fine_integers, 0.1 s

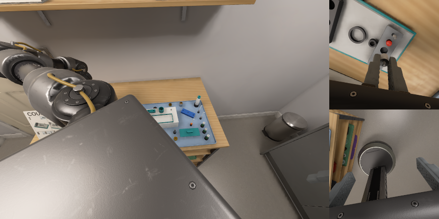R 408 -206 393, 0 0 -100, 0 -100 0, 110. L 67 759 91, 0 0 -100, 96 -28 0, 15. Base. Head 52 54. Camera 96 57 732, 37 46 -81, 78 -62 0
40816,-20624,39267,-31415,28,-8,11000,6683,75850,9141,-25100,-18842,-53,1468,0,0,0,8994,9401

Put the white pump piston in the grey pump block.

40813,-20619,39263,-31420,35,-5,11000,6689,75870,8318,-25100,-18847,-51,500,13,3,-1,8977,9402
